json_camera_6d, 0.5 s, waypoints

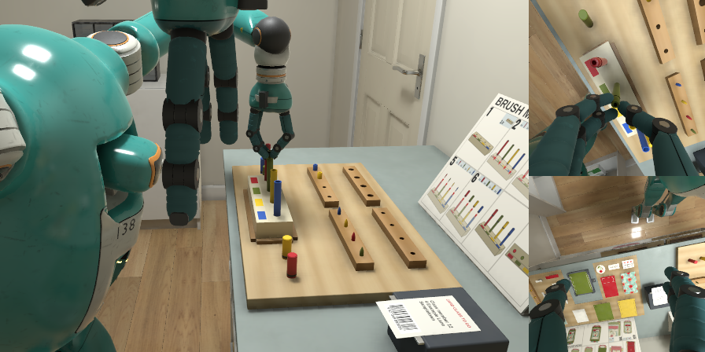R -45 -15 356, -1 93 38, 4 -37 93, 126, tips 0 -75 146, 12 74 147, -12 74 147. L 12 -53 1035, -1 93 37, 91 16 -38, 1, tips 0 9 145, 12 -13 147, -12 -5 146. Base. Camera 493, 1 -93 -37
{"right": {"position": [-0.045, -0.015, 0.356], "rotation": [-0.999, -0.029, 0.035, 0.043, -0.375, 0.926], "gripper": 0.126, "thumb": [0.000, -0.075, 0.146], "index": [0.012, 0.074, 0.147], "middle": [-0.012, 0.074, 0.147]}, "left": {"position": [0.012, -0.053, 1.035], "rotation": [0.416, -0.333, 0.846, 0.909, 0.164, -0.382], "gripper": 0.001, "thumb": [0.000, 0.009, 0.145], "index": [0.012, -0.013, 0.147], "middle": [-0.012, -0.005, 0.146]}, "base": [0.000, 0.000, 0.000]}

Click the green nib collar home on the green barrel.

{"right": {"position": [-0.045, -0.015, 0.356], "rotation": [-0.999, -0.028, 0.035, 0.043, -0.374, 0.927], "gripper": 0.126, "thumb": [0.000, -0.075, 0.146], "index": [0.012, 0.074, 0.147], "middle": [-0.012, 0.074, 0.147]}, "left": {"position": [0.012, -0.048, 1.037], "rotation": [0.416, -0.336, 0.845, 0.909, 0.165, -0.381], "gripper": 0.021, "thumb": [0.000, 0.021, 0.145], "index": [0.012, -0.022, 0.147], "middle": [-0.012, -0.018, 0.147]}, "base": [0.001, 0.000, 0.000]}
